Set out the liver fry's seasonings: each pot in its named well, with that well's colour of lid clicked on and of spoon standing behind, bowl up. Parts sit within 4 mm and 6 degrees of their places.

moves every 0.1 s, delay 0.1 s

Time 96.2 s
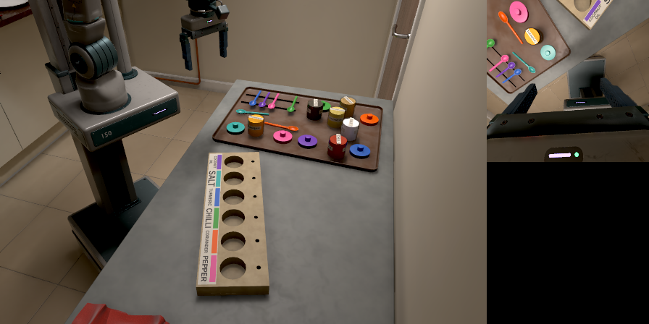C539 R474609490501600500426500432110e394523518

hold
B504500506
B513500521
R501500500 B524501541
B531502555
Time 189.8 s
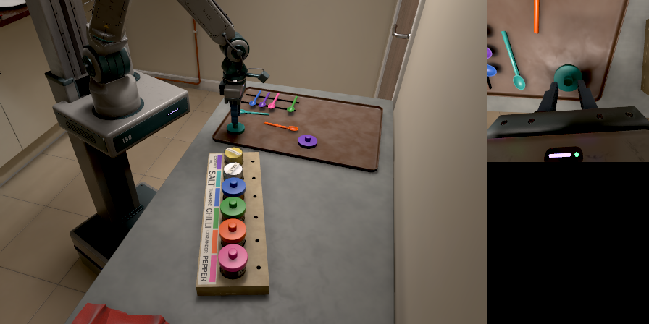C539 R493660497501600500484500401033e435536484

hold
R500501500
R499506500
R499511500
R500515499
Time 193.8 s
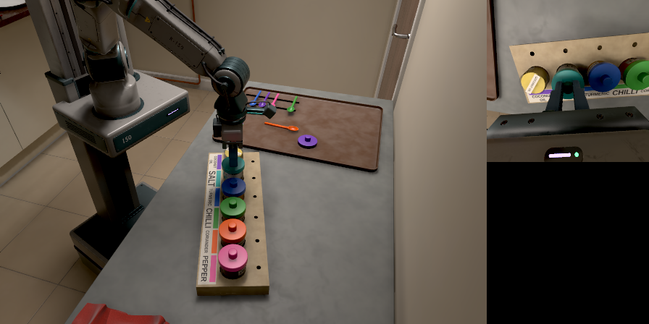C539 R492649430501600500501500400016e420546456

R500509500
R500509500
R500510500
R500512500
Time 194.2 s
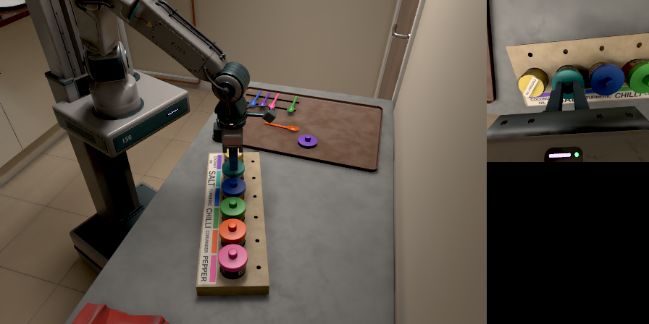C539 R492652430501600499501499400016e421547455

R500513500
hold
hold
R500506500
R500501500501500500514
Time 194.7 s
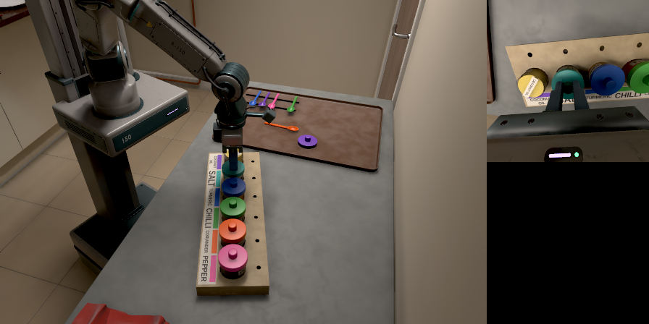C539 R492652430501600499501499400016e421548455

R500500500
hold
hold
R500498500
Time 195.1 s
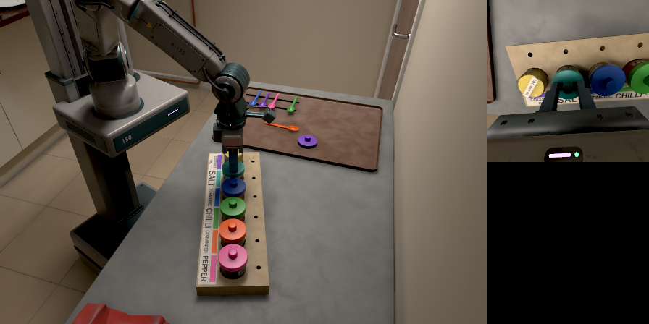C539 R492652430501600500501500400030e421548455

R500492500
R502484502
R511480509
R522481519500501500503
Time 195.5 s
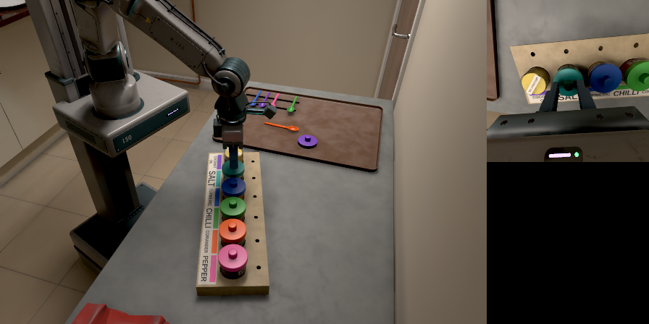C539 R493647431501600500501500400030e421546457

R536490530
R544498537
R548507541500501500500e536513506
R548510542e538517506
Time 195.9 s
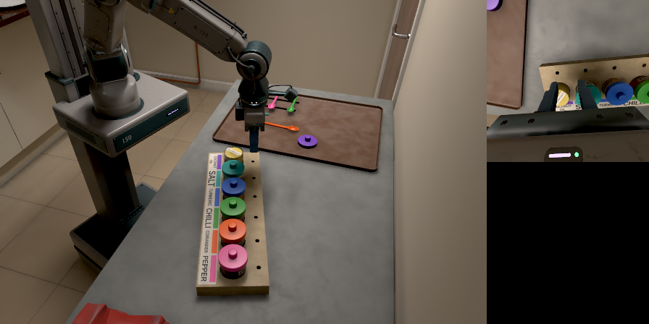C539 R510645445501600500500500400033e432548461

R547513541500501500500e540519508
R548514541500501500500e542520511
R548515541e542523513
R547515541500501500500e542525516
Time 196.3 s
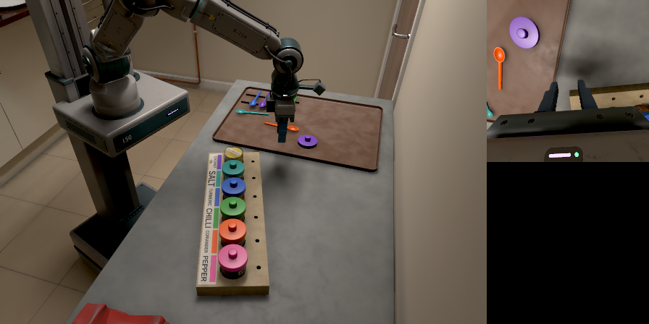C539 R530651462500600500498500400033e449556465

R545516539e540527518
R541517535e537527518
R530516526e527522514
R518512516e517515509
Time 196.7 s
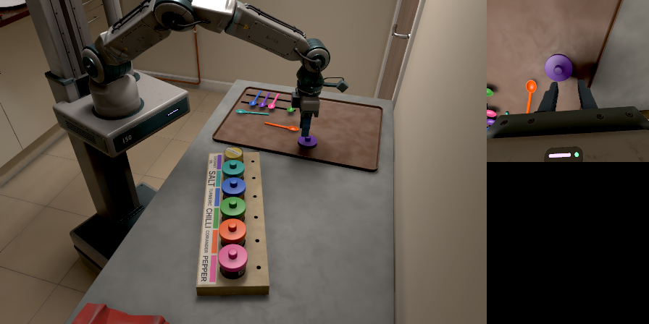C539 R546658476500600500497500400033e464567472

R508506507
hold
hold
hold
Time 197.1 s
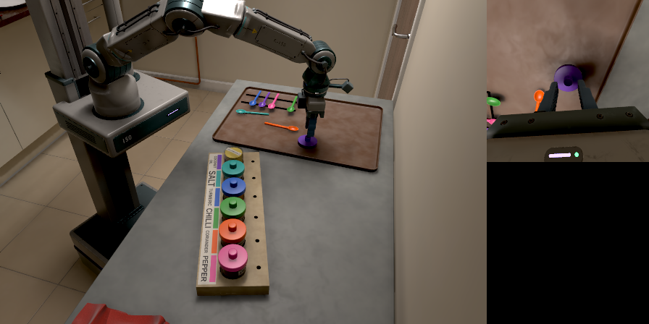C539 R548659478500600500497500400033e466569473

R500506499
R500512499
R499516500
R499514500
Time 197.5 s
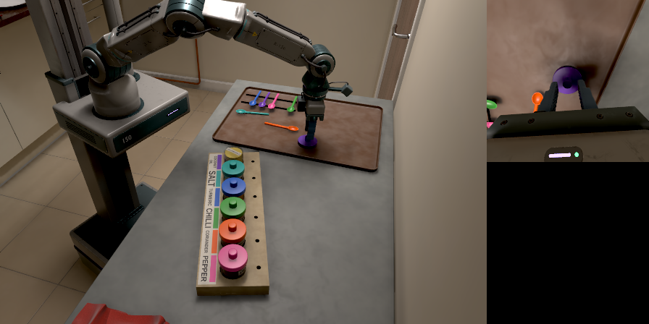C539 R548663478500600500497500400033e467571472

R500510501
R500506500
R500503500
hold
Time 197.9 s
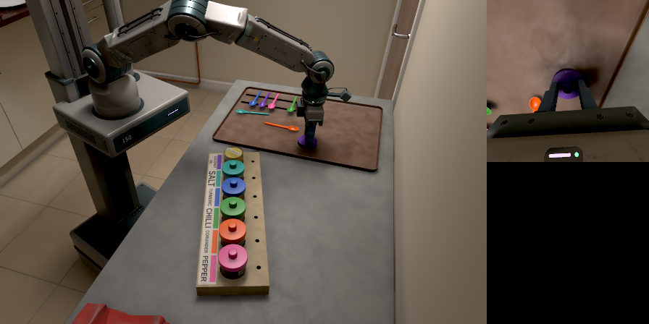C539 R548666478501600500497500400033e468572472

hold
R500500500500501500467
hold
R500500500500500500500
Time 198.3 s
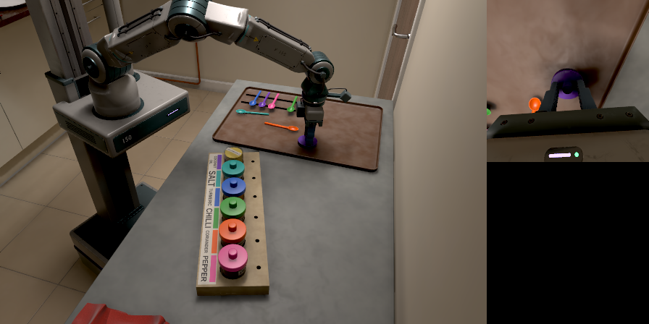C539 R548666478501600500497500400018e468572472

hold
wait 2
R498491499
R495482497
R482473490
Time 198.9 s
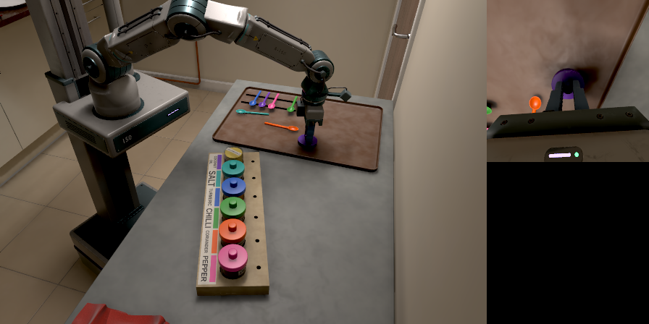C539 R548664478501600500497500400016e467571472

R468471482
R455472475500499500500e459464485
R448476472e454465484
R445480470
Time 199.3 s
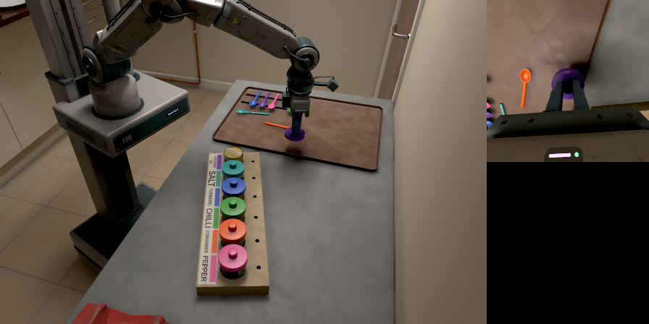C539 R534653470501600500498500400016e456560469

R444482469500499501500
R444485469500498501500
R443488469
R445493470
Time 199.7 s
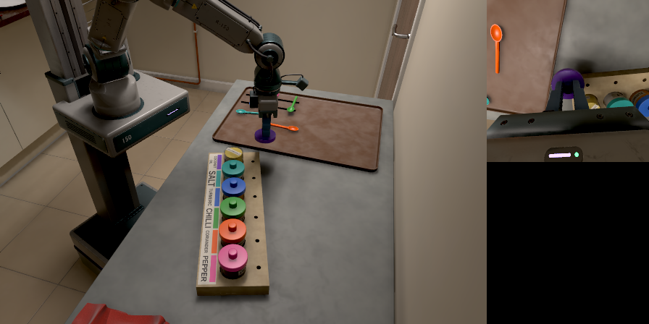C539 R508646456501600499500499400016e432544465

R449498472500499500500e461486498
R464506480
R479511488
R492509496
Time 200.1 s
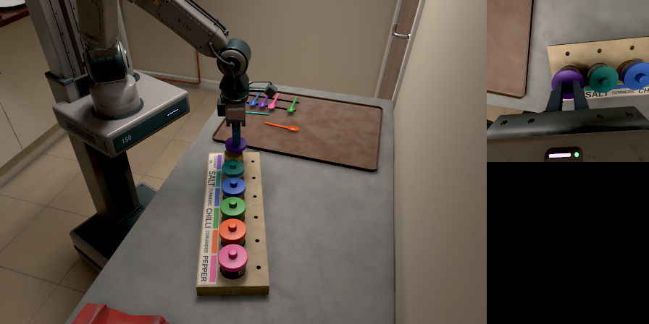C539 R492648448501600499501499400016e421540465

R498504499
hold
hold
R501501500
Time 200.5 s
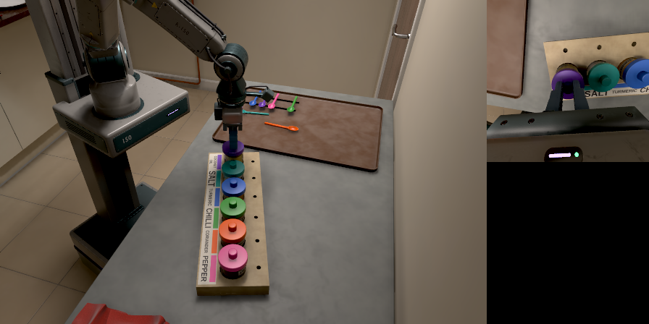C539 R492649447501600499501499400016e421541464

R500503500
R500506500
R500509500
R500510500
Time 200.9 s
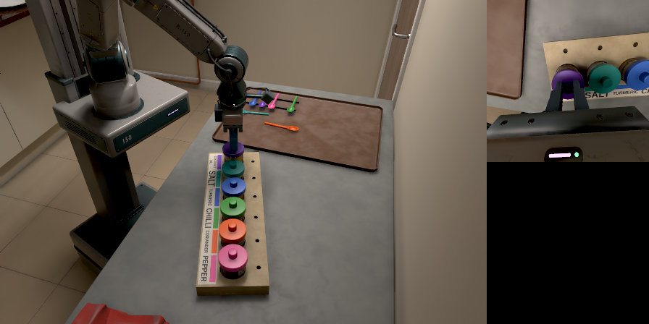C539 R492651447500600499501499400016e422542463

R500510500
R500510500
R500512500
R500513500
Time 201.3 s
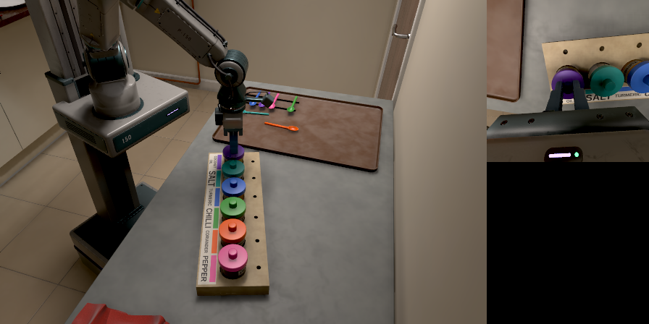C539 R492652447501600499501499400016e423542463

hold
hold
R500507500
R500502500501500500514
R500501500
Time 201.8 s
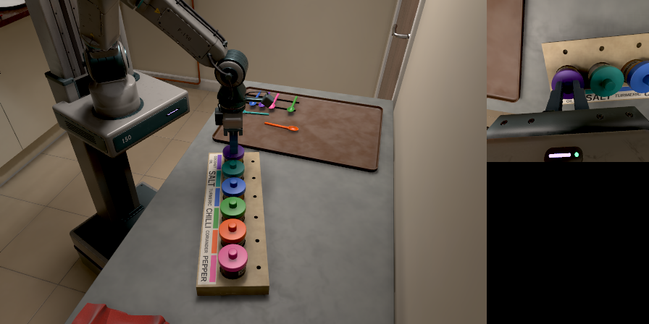C539 R492652447501600499501499400016e423542463

hold
R500499500
R500497500
R500491500
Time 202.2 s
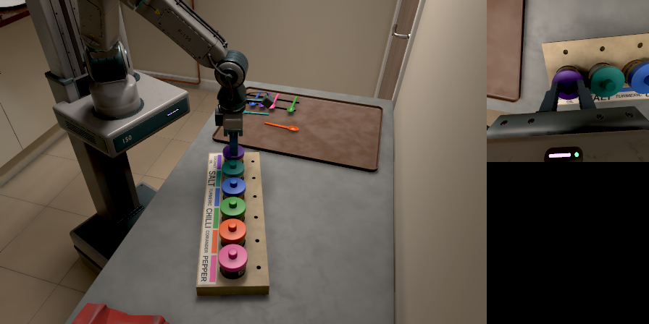C539 R492653448501600500501500400030e422542463

R501483503500502501500
R506478516500508504500
R513479533500516507491
R519488549502525511500
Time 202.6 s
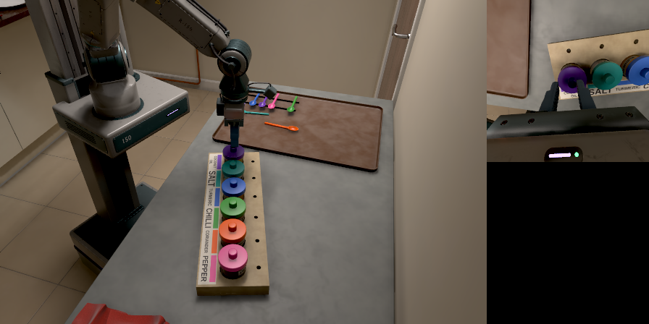C539 R494645454496600500490500401021e424539468

R522496556504531514500e537510510
R522503556506535516500e540517504
R521506554507536515500e538519502
R519508551509537514500
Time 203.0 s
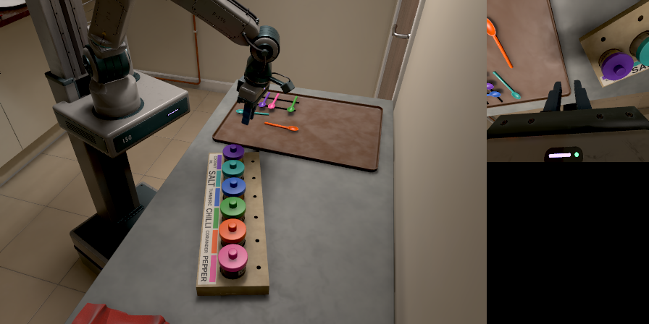C539 R502644473481597511451500413021e436543471

R519508549511537512500
R518508547513537511500
R518507548515537509500
R518508549516537507500
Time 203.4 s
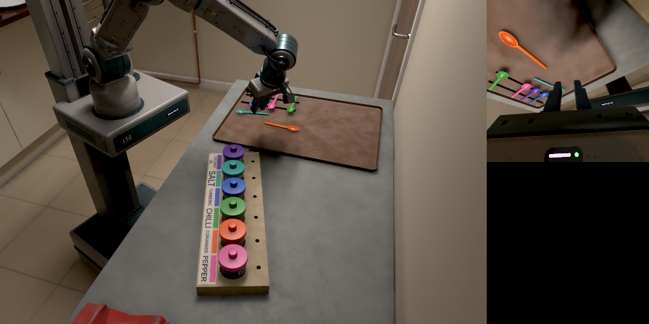C539 R511648496478588542411500454021e448551471

R519509550516537505500
R520509553516537502500e499507489
R522510555516537500500
R522511556515533498500
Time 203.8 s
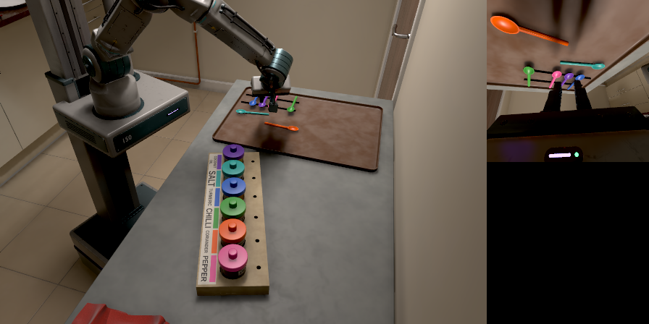C539 R518651515499577564400501497021e449553469

R520513553513527498500
R515513540508518498500
R509511524504510498500
R504506511
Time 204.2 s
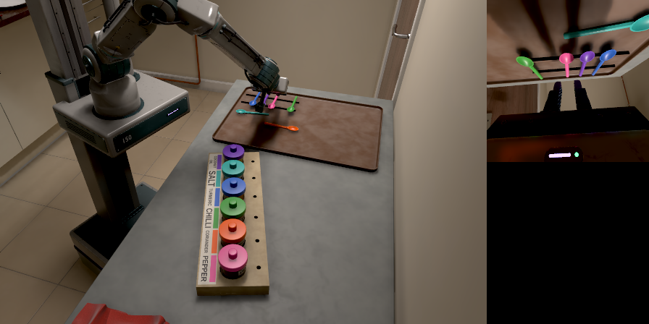C539 R526656533522566572405500530021e452559465

hold
hold
hold
R498507499
R497514499
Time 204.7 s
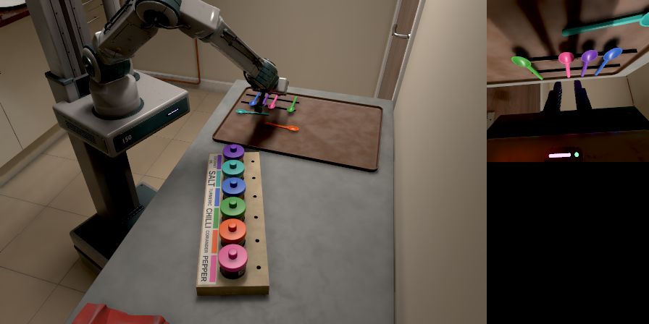C539 R526657535525565572405501532021e453561464

R497518499
R499517499
R500513500
R500509500
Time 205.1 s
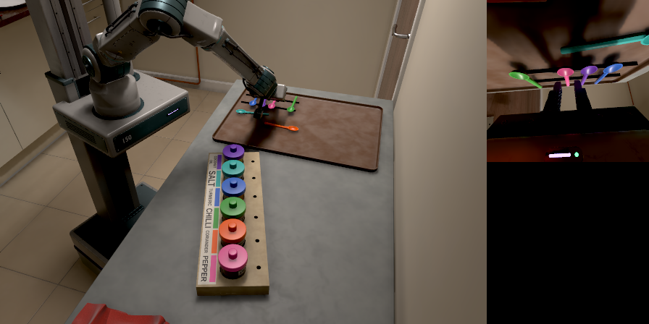C539 R526664535524565572405501532021e455565462

hold
R500502500
hold
R500500500500500500479
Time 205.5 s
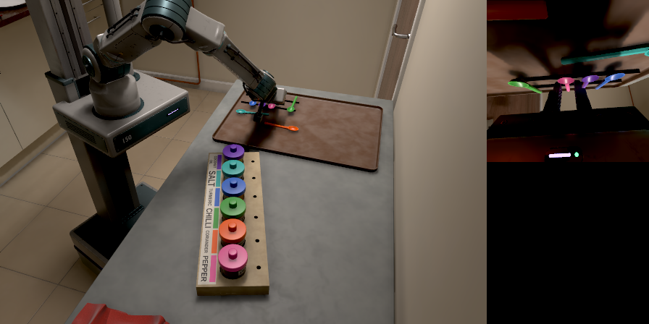C539 R526666535525565572405501532021e456567461

hold
hold
hold
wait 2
R500491498
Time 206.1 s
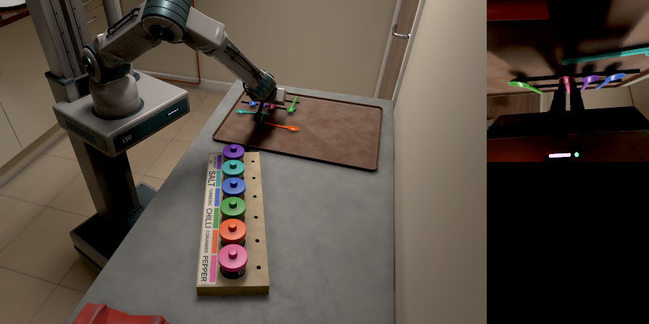C539 R526666535525565572405501532006e456567461

R499481492498499501500
R497474473492494502500
R494474453485489504500
R493478438479485505500e487465532
